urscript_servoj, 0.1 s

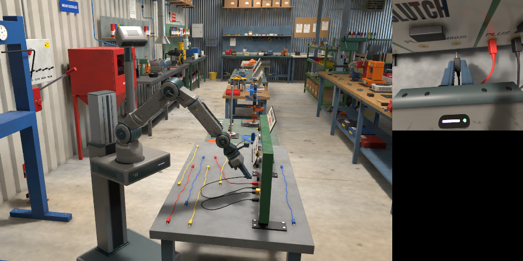R joints -8 43 13 99 -15 5 2, 681 220 87, 51 27 -82, 47 -88 0, 12. Torso joints 511. Base. Camera 1415 -1191 773, -58 77 -28, 80 60 0
servoj([-0.1413, 0.7456, 0.2254, 1.7266, -0.2665, 0.0840, 0.0336])
rq_move(227)
set_torso([0.511])
set_base([0.000, 0.000, 0.0000])

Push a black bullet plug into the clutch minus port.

servoj([-0.1453, 0.7556, 0.2226, 1.7136, -0.2664, 0.0683, 0.0341])
rq_move(255)
set_base([0.000, 0.000, -0.0001])
